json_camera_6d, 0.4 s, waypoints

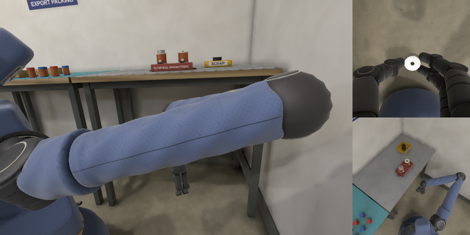R 13 322 797, 6 95 32, 29 29 -91, 27, tips 0 -25 176, 15 25 177, -15 24 177. Base. Camera 845, -5 -95 -31
{"arm": {"position": [0.013, 0.322, 0.797], "rotation": [0.955, -0.144, 0.260, 0.292, 0.289, -0.912], "gripper": 0.027, "thumb": [0.000, -0.025, 0.176], "index": [0.015, 0.025, 0.177], "middle": [-0.015, 0.024, 0.177]}, "base": [0.000, 0.000, 0.000]}

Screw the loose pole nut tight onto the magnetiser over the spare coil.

{"arm": {"position": [0.010, 0.217, 0.759], "rotation": [0.953, -0.148, 0.263, 0.295, 0.282, -0.913], "gripper": 0.012, "thumb": [0.000, -0.011, 0.171], "index": [0.015, 0.014, 0.174], "middle": [-0.015, 0.013, 0.174]}, "base": [0.000, 0.000, 0.000]}
